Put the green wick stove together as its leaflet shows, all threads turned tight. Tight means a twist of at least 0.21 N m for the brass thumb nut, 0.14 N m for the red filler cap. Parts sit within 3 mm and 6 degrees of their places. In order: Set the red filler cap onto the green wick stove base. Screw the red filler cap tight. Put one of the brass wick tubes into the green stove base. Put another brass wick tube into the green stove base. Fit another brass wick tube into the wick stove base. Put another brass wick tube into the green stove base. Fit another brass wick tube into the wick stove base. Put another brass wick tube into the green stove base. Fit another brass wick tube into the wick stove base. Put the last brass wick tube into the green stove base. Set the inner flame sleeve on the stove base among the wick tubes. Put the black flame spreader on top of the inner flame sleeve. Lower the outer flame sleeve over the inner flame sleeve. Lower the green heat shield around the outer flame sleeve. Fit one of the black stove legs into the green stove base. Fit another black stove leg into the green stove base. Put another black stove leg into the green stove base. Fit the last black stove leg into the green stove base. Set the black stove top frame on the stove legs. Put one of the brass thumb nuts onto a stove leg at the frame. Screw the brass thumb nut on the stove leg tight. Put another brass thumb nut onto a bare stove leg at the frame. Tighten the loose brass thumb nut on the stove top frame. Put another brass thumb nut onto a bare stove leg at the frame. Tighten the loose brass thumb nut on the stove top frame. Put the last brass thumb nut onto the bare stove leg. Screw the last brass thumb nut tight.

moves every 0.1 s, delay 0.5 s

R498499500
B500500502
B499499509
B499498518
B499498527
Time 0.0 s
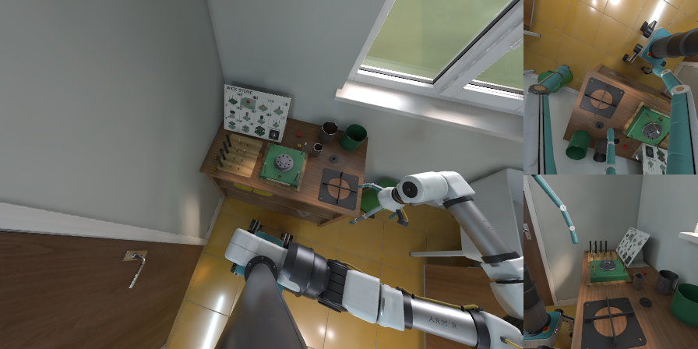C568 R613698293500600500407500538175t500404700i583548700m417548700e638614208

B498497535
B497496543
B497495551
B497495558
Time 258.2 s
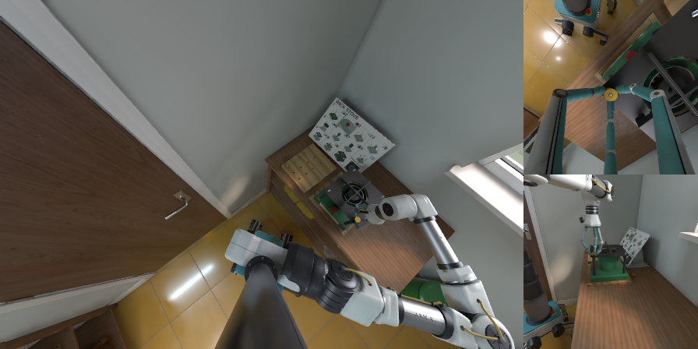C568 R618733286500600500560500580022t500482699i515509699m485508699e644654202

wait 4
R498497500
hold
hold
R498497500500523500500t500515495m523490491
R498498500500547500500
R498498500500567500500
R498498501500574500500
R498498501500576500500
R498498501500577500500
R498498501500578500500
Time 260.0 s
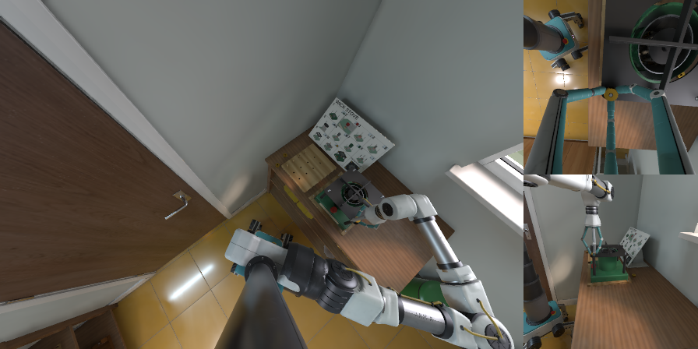C568 R618733286500600500599500512021t500483698i515508699m486508698e644654202

R499498500500578500500
R499498500500578500500
R500498500500578500500
R499498500500578499500
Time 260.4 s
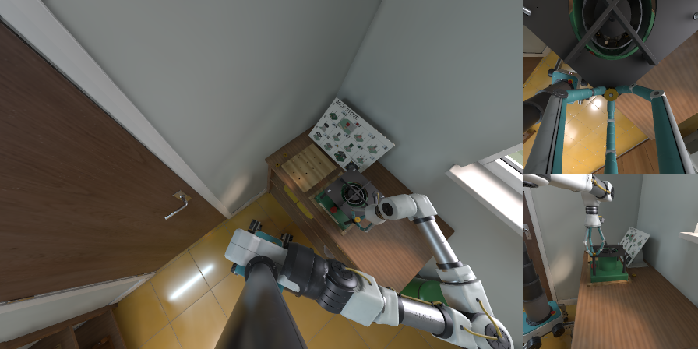C568 R618733286500600500567500426021t500483698i515509699m486508699e644655202

R499498499500577499500i476488490
R499498499500577499500
R499498499500577500500
R499498499500578500500
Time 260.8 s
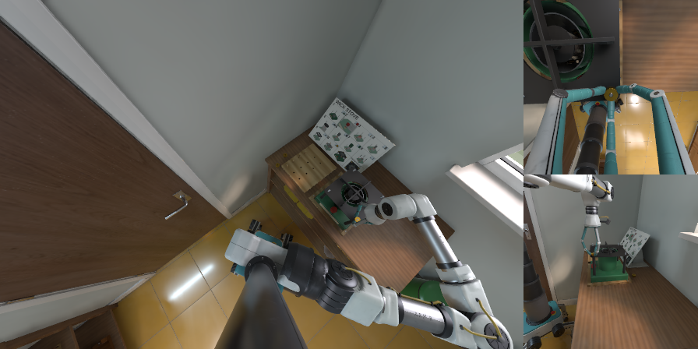C568 R618734286500600500498500400021t500483698i515509699m486508699e644655202

R499498499500578500500
R499498499500578500500
R498498499500578500500
R498497499500578500500
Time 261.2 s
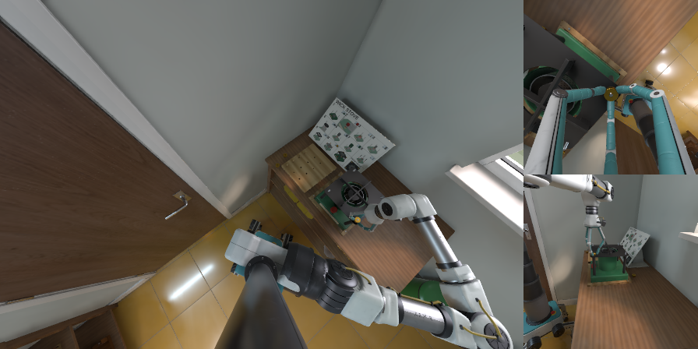C568 R618734286500600500424500435021t500483698i515509699m486508699e644655202

R498497499500574500500t500511497i482490493m517492493
R498497499500554500500t500504499i494497498m506497498
R498497499500531500500t500499500i501500500m499500500
Rt500499500i501501500m499501500
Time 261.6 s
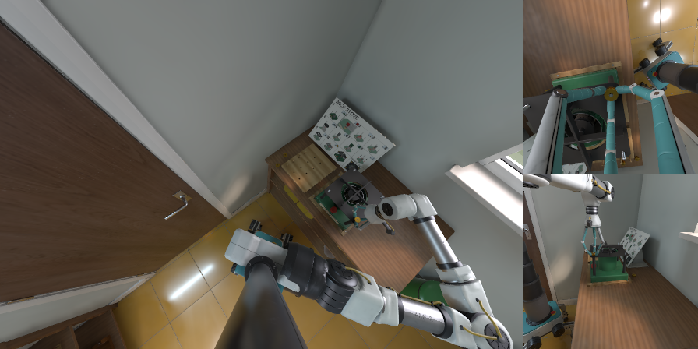C568 R618734286500600500401500515021t500483698i515509699m486508699e644655202

Rt500498500i501501500m499501500
Rt500498500i501501500m499501500
R498499500t500496500i503502500m497501500
Rt500498500
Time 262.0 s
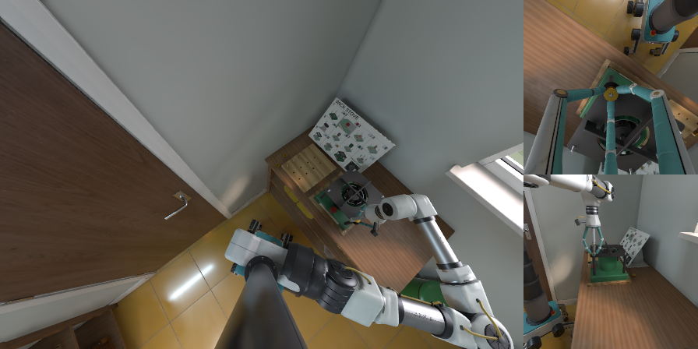C568 R618734286500600500445500584022t500483698i516509699m485509699e644654201

Rt500498500i503501500m497502500
R498499500t500498500i502501500m497502500
R498499500500496500500t500498501
R498499500500476500500t500498501
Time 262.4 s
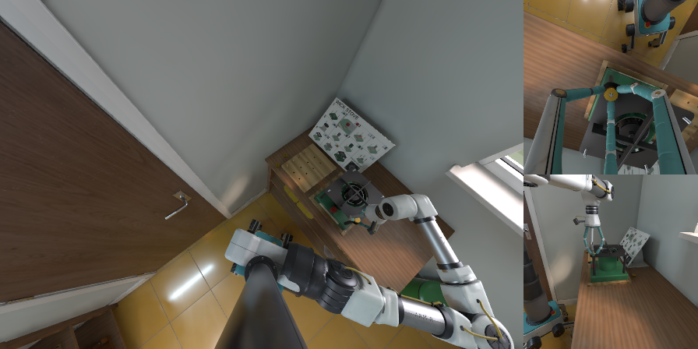C568 R618733286500600500451500587027t500480698i518510699m483510699e644654202

R498499500500453500500
R498499500500434500500
R498499500500426500500
R499499500500422499500
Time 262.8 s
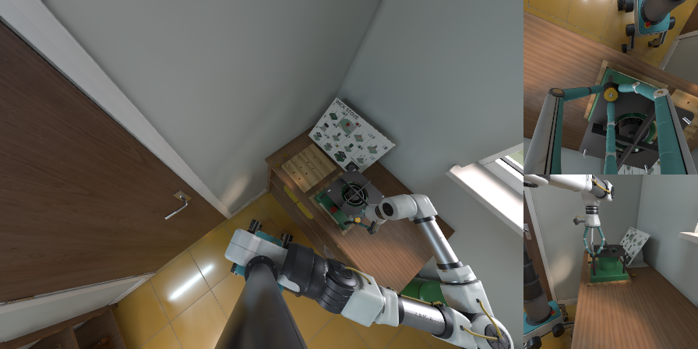C568 R618733286500600500451500587035t500476699i521512699m479513699e644655202

R499499500500421499500
R498498499500421500500
R498498499500421500500
R498498500500421500500
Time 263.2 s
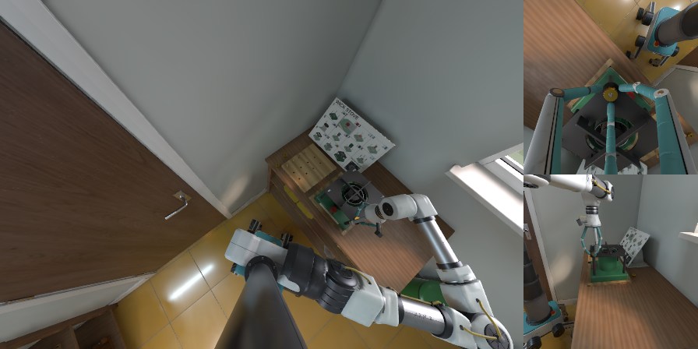C568 R618733286499600500415500553037t500475699i522512699m479513699e644655202

R499499500500421500500
R498499500500421500500
R499499500500421500500
R498499500500421500500
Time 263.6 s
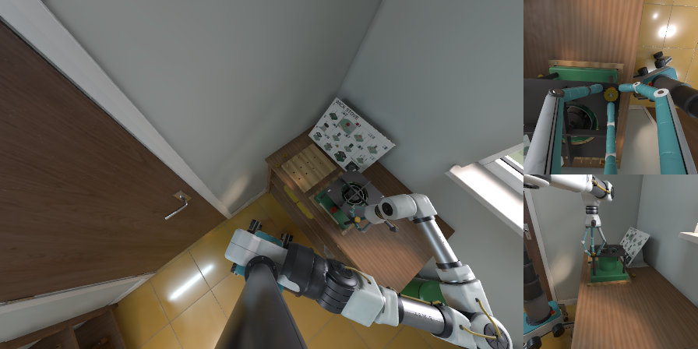C568 R618733286500600500408500460037t500475699i522512699m478513699e644655202

R498499500500421500500
R498499500500421500500
R499498499500421500500
R499498499500421500500
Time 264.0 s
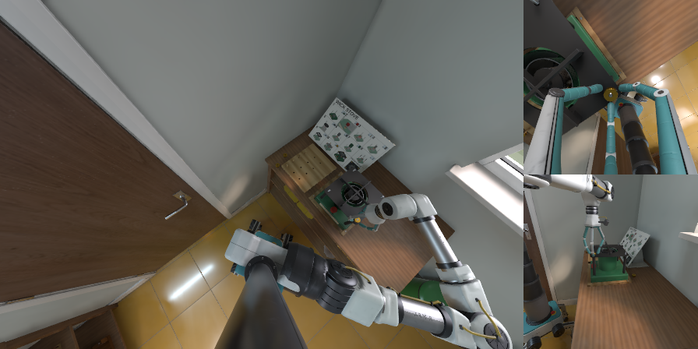C568 R618733286500600500461500408037t500475699i522512699m478513699e644655202

R499498499500422500500
R498499500500421500500
R498499500500421500500
R498499500500421500500
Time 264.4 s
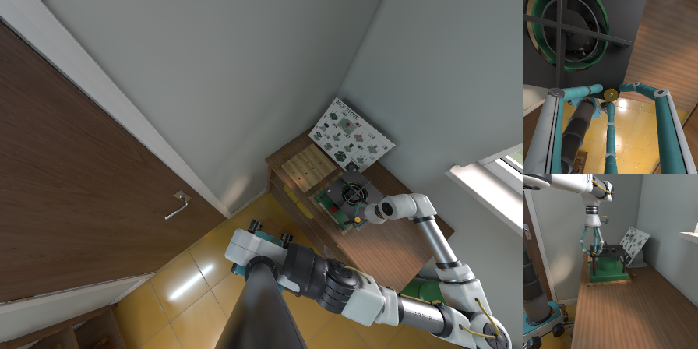C568 R618733286500600500545500411037t500475699i522512699m478513699e644655202

R498499500500421500500
R498499500500421500500
R498499500500425500500t500503500i498499500m501499500
R499499500500445500500t500508500i493496500m506496500
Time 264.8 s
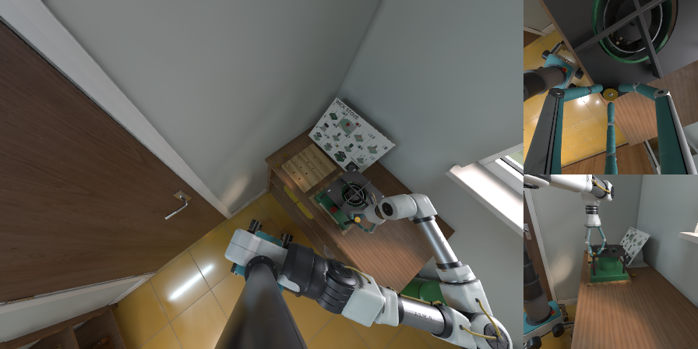C568 R618733286500600500597500477037t500475699i522512699m478513699e644655202

Rt500501500i499499500m501499500
Rt500506498i492496498m508495498
R498498500500496500500t500513496i484491495m516491495
Rt500519494i477487491m523487491
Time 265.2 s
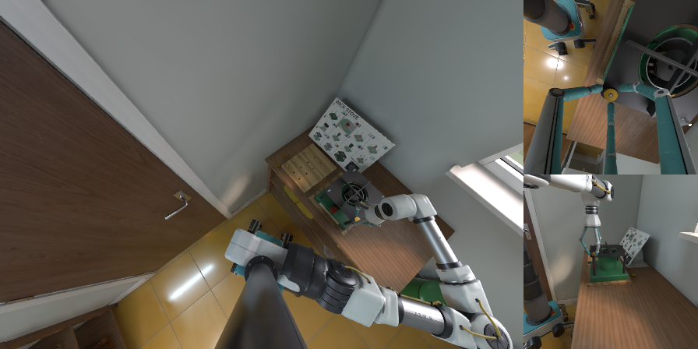C568 R618733286500600500581500559037t500475699i521512699m479513699e644655202

Rt500514496i481489493m517490494
Rt500511497i485491494m514492495
hold
hold
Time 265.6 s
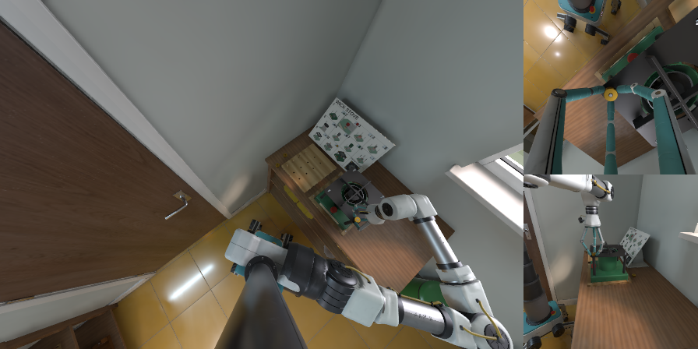C568 R618733286500600500554500584024t500482698i516510699m485509698e644655202

R499498500500524500500t500516494i478488491m520488492
R499499500500548500500t500518494i477487490m522487491
R499499500500568500500i476487490
R498498500500576500500
R498498500500578500500
R498498500500579500500
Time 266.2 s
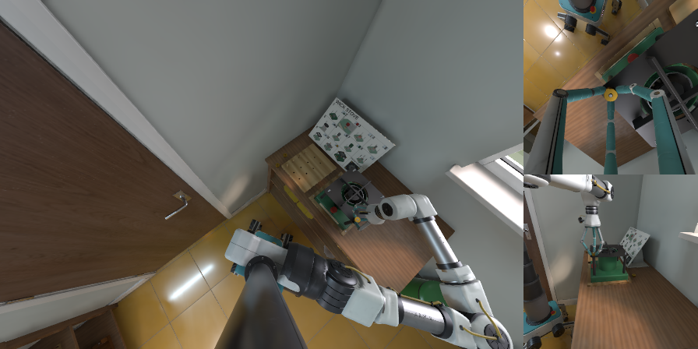C568 R618733286500600500554500584021t500483698i515509699m485509698e644655202

R499498500500579500500
R499498500500579500500
R498498500500580500500
R498498500500580500500i475489490m522486490
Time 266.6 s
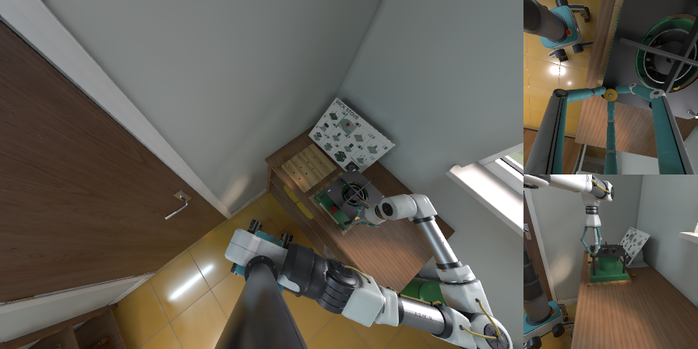C568 R618733286500600500596500529021t500483698i515508699m486509698e644655202

R498498500500580499500
R498498500500579499500
R498499499500579500500
R498498499500579500500
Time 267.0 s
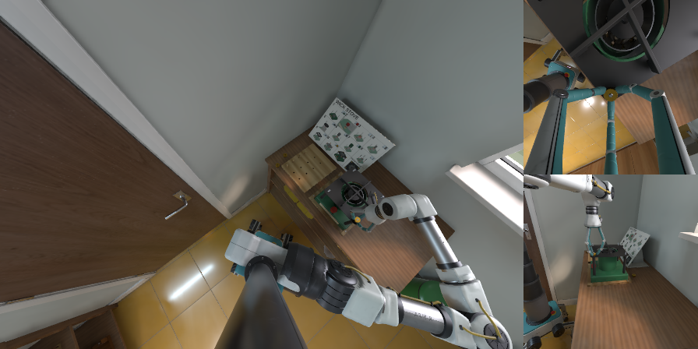C568 R618734286500600500584500446021t500483698i515508699m486509698e644655202

R498498499500579500500
R498498500500579500500
R498499500500579500500
R498499500500580500500
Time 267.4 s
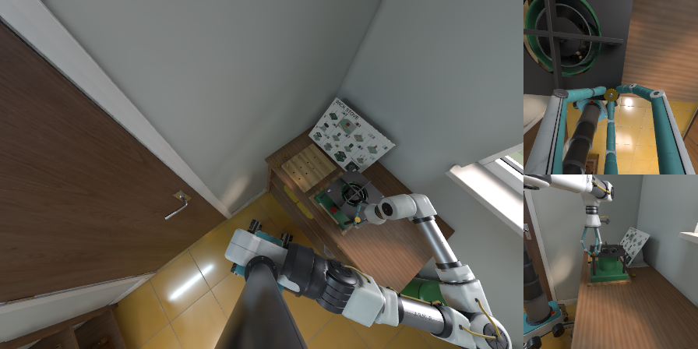C568 R618734286500600500513500401021t500484698i515508699m486509698e644655202

R498498500500580500500
R498498500500577500500
R498498500500562500500
R498498500500545500500
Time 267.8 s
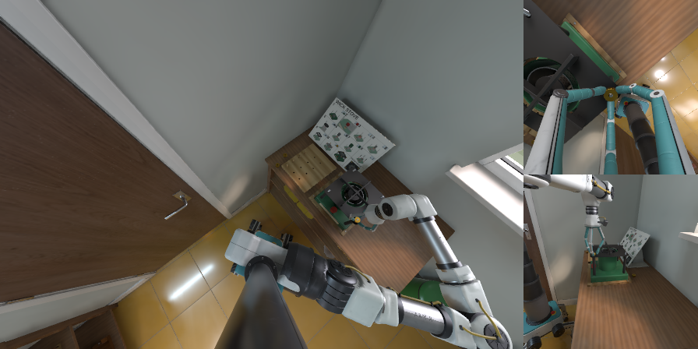C568 R618734286500600500433500426021t500484698i515508699m486509698e644655202

R499498500500532500500t500519494i473488489m521482490
R498498499500525500500t500522492i469486486m524480488
R498498499500523500500t500524491i465485484m526477486
R498498499500522500500t500526490i463484483m528476485
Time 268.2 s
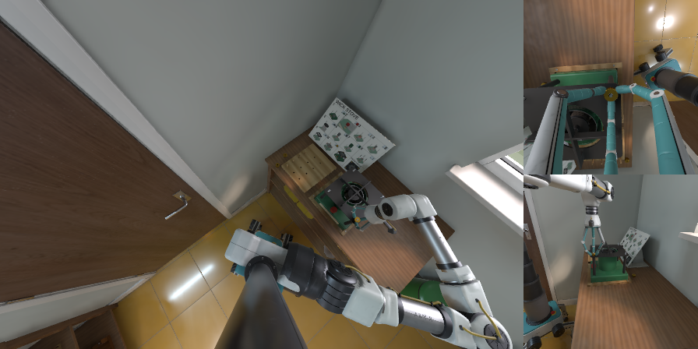C568 R618734286500600500401500511021t500484698i515509699m487510698e644655202

R498498499500523500500m527476485
R498498499500523500500i463485483
R498498499500523500500m526474485
R498498499500521500500
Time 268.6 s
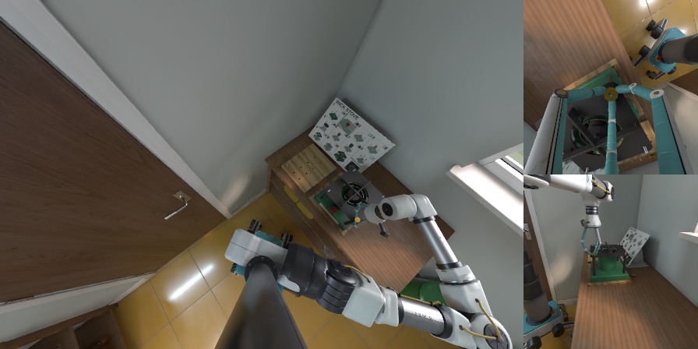C568 R618734286500600500408500539020t500484698i516508699m488510698e644655202

R498498499500515500500
Ri462488483m524472485
hold
Ri461489482m523470484
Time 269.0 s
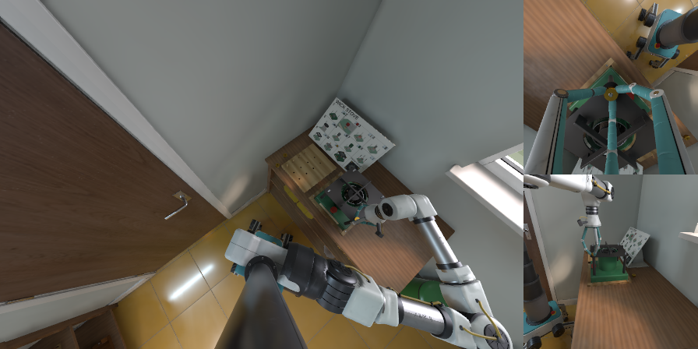C568 R618734286500600500420500560020t500484698i516507699m489511698e644655201

hold
hold
Rt500513496i480494493m513486494
Rt500501500i500499500m501500500
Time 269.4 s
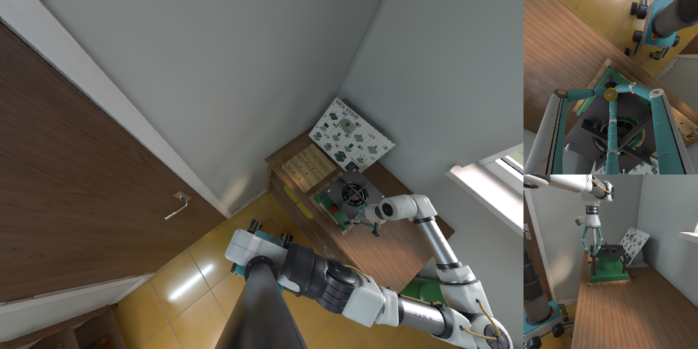C568 R618734286500600500431500572020t500484698i516507699m489511698e644655201

Rt500499500i501500500m499500500
R498499500500501500500t500498500i501501500m499500500
R498499500t500498500i501501500m499500500
Rt500498500i502501500m498500500
Rt500495500i503503500m493500500
Ri503503500m493500500
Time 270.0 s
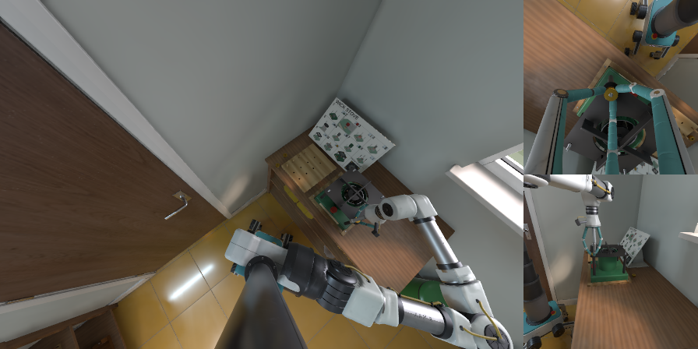C568 R618734286500600500431500572023t500483699i517507699m488513698e644655201

Rt500497501i502503501m494500501
hold
R499493500t500499500
R499482500t500499500
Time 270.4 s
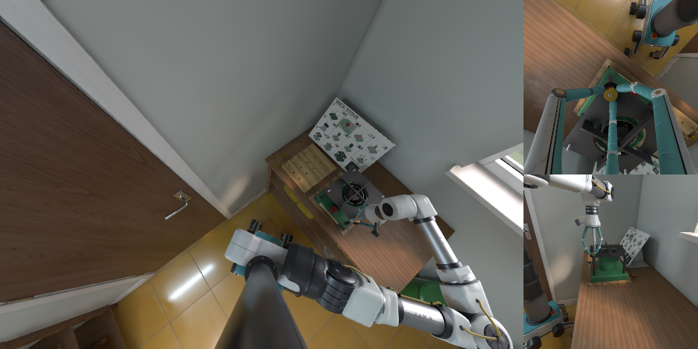C568 R618734286500600500431500573030t500479699i520509699m484513699e644655202

R507474508500496500500t500497500i502502500m498500500
R520470521500488500500
R535475534500478500500e505528528
R546481544500467499500e506534537
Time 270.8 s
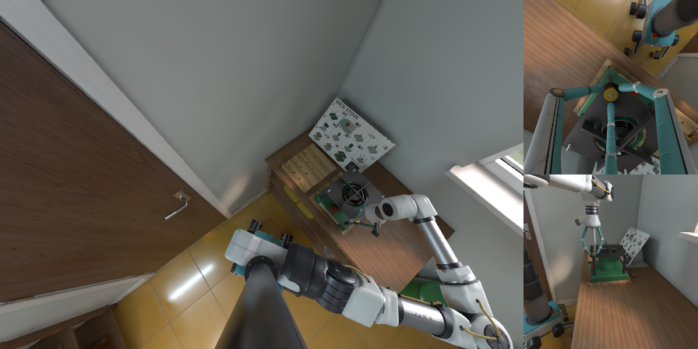C568 R618733286500600500432500573037t500475699i522512700m478513699e644655202

R551488548500460499500
R552492549500457499500
R553495550500455499500
R554497550500455499500
